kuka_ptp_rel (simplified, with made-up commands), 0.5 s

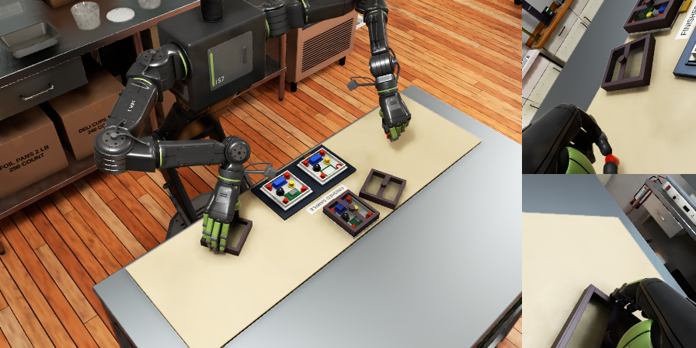R joints 88 54 -100 118 -127 102 -55, 447 -294 39, -1 0 -100, 49 -87 0, 96, tips 14 -13 123, 21 106 124, 4 106 125, -13 106 122, -28 100 105. L joints 107 68 -119 112 67 -44 25, 499 298 61, 7 13 -99, -90 44 0, 2, tips 17 -34 106, 18 -57 108, 7 -45 64, -10 -42 57, -21 -41 52. Torso joints 439. Base. Camera 1146 -780 1122, -53 45 -72, 65 76 0

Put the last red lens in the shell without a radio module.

R: GRIP(89.0)
L: PTP_REL {A1 -0.92, A2 -12.70, A3 1.14, A4 7.15, A5 -8.90, A6 -2.20, A7 9.49}
L: GRIP(0.0)
